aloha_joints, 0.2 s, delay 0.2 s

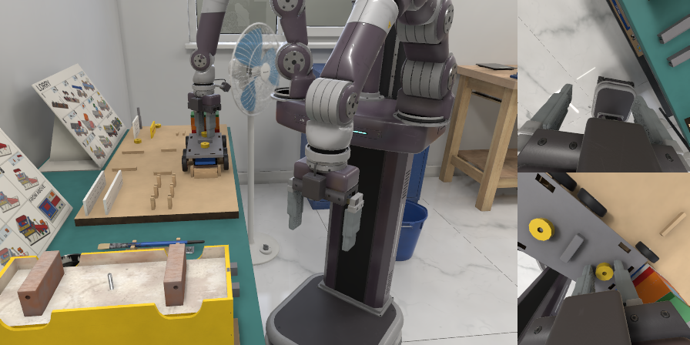R joints 56 8 36 120 0 16 -60, 213 -410 105, 0 0 -100, 7 -100 0, 33. L joints -1 39 17 81 0 44 1, 524 184 125, 0 0 -100, 0 -100 0, 94. Torso joints 709. Base. Camera 1049 458 483, -72 -57 -40, -62 79 1
[-0.009, 0.674, 0.288, 1.408, 0.000, 0.772, 0.009, 1.00, 0.970, 0.147, 0.621, 2.093, -0.002, 0.275, -1.041, 0.35, 0.709, 0.000, 0.000, 0.000]

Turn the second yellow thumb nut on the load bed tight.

[-0.009, 0.674, 0.288, 1.408, 0.000, 0.772, 0.009, 1.00, 0.971, 0.153, 0.620, 2.088, 0.005, 0.280, -1.937, 0.35, 0.709, 0.000, 0.000, 0.000]
